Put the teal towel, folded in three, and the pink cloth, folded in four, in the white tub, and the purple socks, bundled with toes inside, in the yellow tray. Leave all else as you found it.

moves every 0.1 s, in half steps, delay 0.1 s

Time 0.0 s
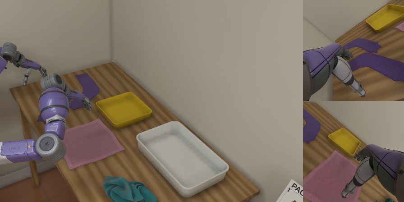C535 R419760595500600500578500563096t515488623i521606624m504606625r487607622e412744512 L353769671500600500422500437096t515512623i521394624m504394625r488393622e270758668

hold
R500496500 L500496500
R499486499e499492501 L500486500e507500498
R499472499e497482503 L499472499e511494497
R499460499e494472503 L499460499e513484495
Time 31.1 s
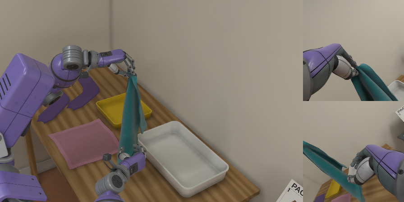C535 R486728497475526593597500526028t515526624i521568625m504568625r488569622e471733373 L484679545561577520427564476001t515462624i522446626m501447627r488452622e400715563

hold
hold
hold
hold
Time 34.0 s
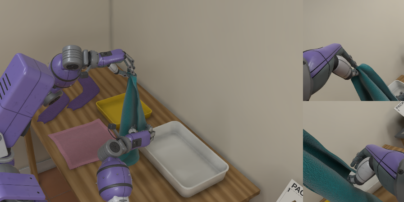C535 R496736538502526597600500498028t515525624i521568625m504568625r488569622e478752424 L484679546561577520427564476001t515462624i522446626m501447627r488452622e400715563

hold
hold
hold
hold
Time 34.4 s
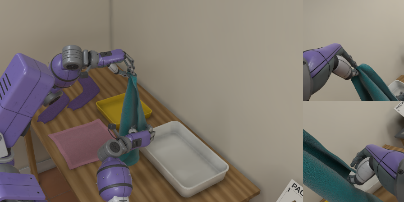C535 R496736538502526597600500498028t515525624i521568625m504568625r488569622e478752424 L484679546561577520427564476001t515462624i522446626m501447627r488452622e400715563

hold
hold
hold
hold
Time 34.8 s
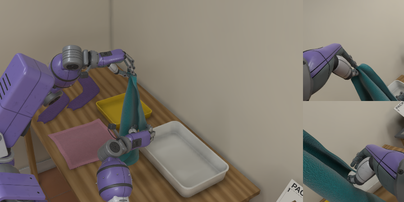C535 R496736538502526597600500498028t515525624i521568625m504568625r488569622e478752424 L484679546561577520427564476001t515462624i522446626m501447627r488452622e400715563

hold
hold
hold
hold
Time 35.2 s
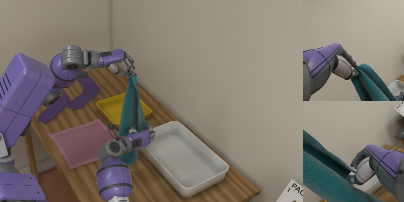C535 R496736538502526597600500498028t515525624i521568625m504568625r488569622e478752424 L484679546561577520427564476001t515462624i522446626m501447627r488452622e400715563

hold
hold
hold
hold
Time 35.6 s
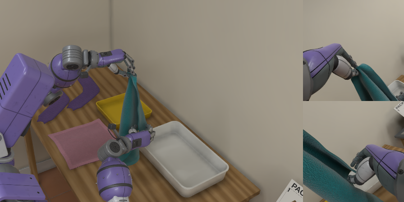C535 R496736538502526597600500498028t515525624i521568625m504568625r488569622e478752424 L484679546561577520427564476001t515462624i522446626m501447627r488452622e400715563

hold
hold
hold
hold
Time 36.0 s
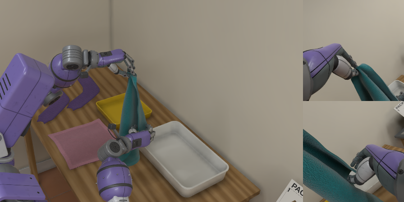C535 R496736538502526597600500498028t515525624i521568625m504568625r488569622e478752424 L484679546561577520427564476001t515462624i522446626m501447627r488452622e400715563

hold
hold
hold
hold
hold
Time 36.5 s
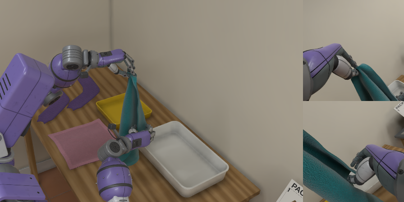C535 R496736538502526597600500498028t515525624i521568625m504568625r488569622e478752424 L484679546561577520427564476001t515462624i522446626m501447627r488452622e400715563

hold
hold
hold
hold
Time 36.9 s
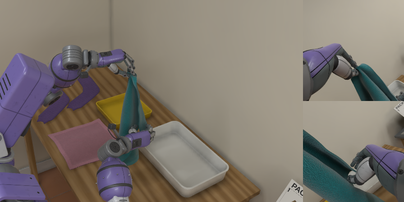C535 R496736538502526597600500498028t515525624i521568625m504568625r488569622e478752424 L484679546561577520427564476001t515462624i522446626m501447627r488452622e400715563

hold
hold
hold
hold
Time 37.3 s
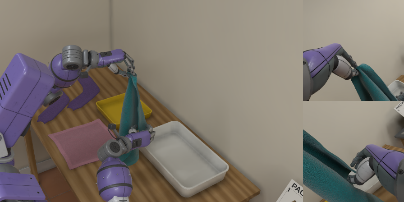C535 R496736538502526597600500498028t515525624i521568625m504568625r488569622e478752424 L484679546561577520427564476001t515462624i522446626m501447627r488452622e400715563

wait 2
Rt500501500i500499500m500499500r500498500
Rt500504500i500496500m500496500r500495500
Rr500495500
Ri500496500m500496500r500495500
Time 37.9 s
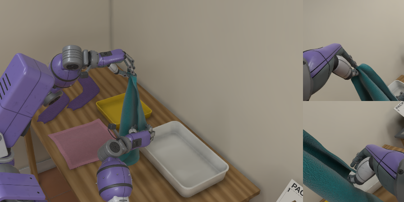C535 R496736538502526597600500498022t515528624i521565625m504565625r488565622e478752424 L484679546561577520427564476001t515462624i522446626m501447627r488452622e400715563

Rt500503500i500496500m500496500r500495500
Rt500503500i500496500m500496500r500495500
Ri500496500m500496500r500495500
Rt500503500i500496500m500496500r500495500
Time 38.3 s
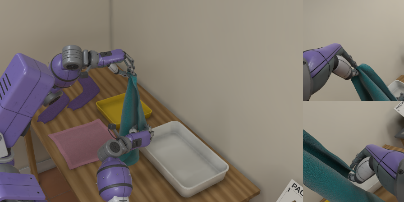C535 R496736538502526597600500498014t515531624i521560625m504561625r488559622e478752424 L484679546561577520427564476001t515462624i522446626m501447627r488452622e400715563

Rt500503500i500496500m500496500r500495500
Rt500503500i500496500m500496500r500495500
Rt500503500i500496500m500496500r500495500
Rt500504500i500495500m500496500r500495500
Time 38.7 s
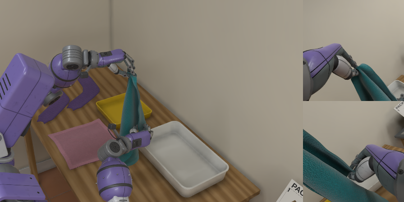C535 R496736538502526597600500498005t515535624i521555625m504556625r488553622e478752424 L484679546561577520427564476001t515462624i522446626m501447627r488452622e400715563

Ri500495500m500496500r500494500
Rt499504500i500495500m500496500
Rt499505500i500494499m500495500
Ri500494499m500495500
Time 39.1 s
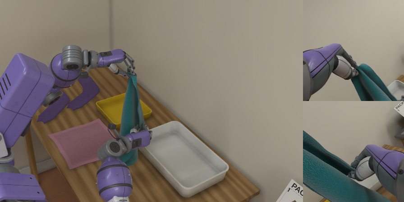C535 R496736538502526597600500498001t515536625i521552626m504552626r488548622e478752424 L484679546561577520427564476001t515462624i522446626m501447627r488452622e400715563

Rt500504499m500495499
Rt501516494i499490496m500495497
Rt503531487i498482492m501491495
Rt505544477i497476488m501488493
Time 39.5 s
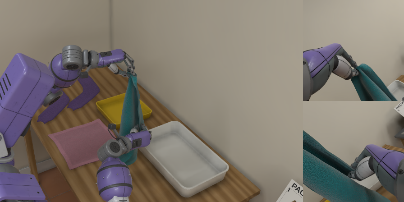C535 R496736538502526597600500498000t515536625i521549625m504550625r488547622e478752424 L484679546561577520427564476001t515462624i522446626m501447627r488452622e400715563

hold
Rt505541478
hold
hold
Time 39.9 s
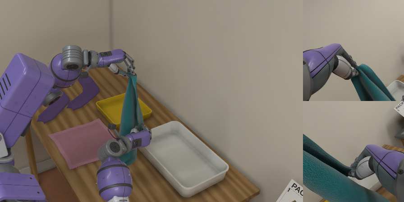C535 R496736538502526597600500498000t516539625i521551626m508549625r488547622e478752424 L484679546561577520427564476001t515462624i522446626m501447627r488452622e400715563

Ri497475487
hold
hold
R501496494497500496500
R504488488493498492500 L497500501
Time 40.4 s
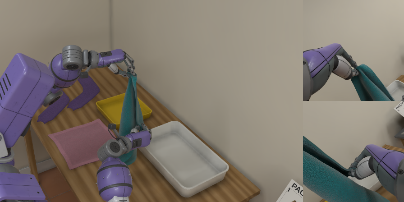C535 R496736538502526597600500498000t516540625i522551626m508549625r488547622e479752424 L484679546561577520427564476001t515462624i522446626m501447627r488452622e400715563

R508476477486496484500e517466477 L494500503
R510466469482494479500e520452470 L491500504
R513460464478494477500e521446466 L491500504
R513460464476494476500e518446466 L491500504
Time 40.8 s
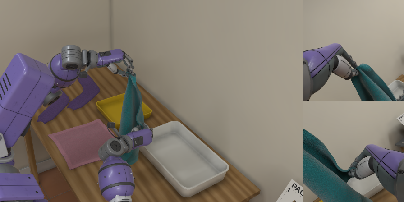C535 R498730533504536593599487501000t516539625i522551626m508549625r488547622e482743418 L482679546561577520427564476001t515462624i522446626m501447627r488452622e399715564

R513458464476494473500e515446467 L489500503
R513456464478492473500e512446465 L489500503
R511452463477492474500 L491500504
R511448463476494473500 L491502504
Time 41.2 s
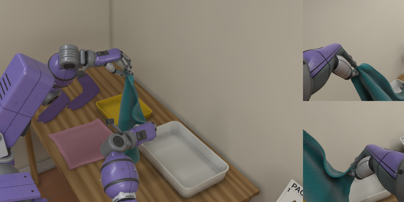C535 R501722524508550586594469510000t517540625i522552626m508549625r488547622e485731410 L480679547561577520427564476001t515462624i522446626m501447627r488452622e397716565

R510444464476494473500 L490500506
R509440466477492474500 L490500506
R506440467477492474500 L491500504
R507440465477492474500 L491500504
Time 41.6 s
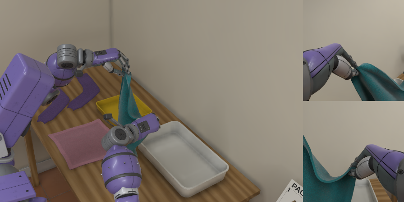C535 R503710517515563577586454522000t517540625i522552626m508549625r488547622e486720405 L478679548561577520427564476001t515462624i522446626m501447627r488452622e396716566

R506440467477494474500e495446479 L491500504500498500500
R504440471476494473500 L491500504500496500500
R499440477476492473500 L489502503500494500500
R495446484477492474500 L491502504500492500500
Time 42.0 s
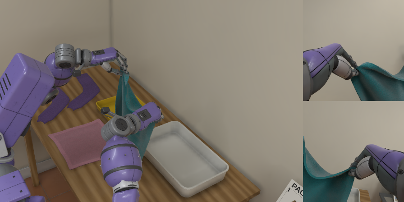C535 R505697509524572565574443535000t517540625i522552626m508549625r488547622e485710402 L476679549561576521428564475001t515462624i522446626m501447627r488452622e395716566

R494442486478494473500 L491500504500490500500
R492444489477494474500 L491500504500490500500
R494446490477494474500 L491500504500490500500
R493450492480494478500 L492500502500490500500
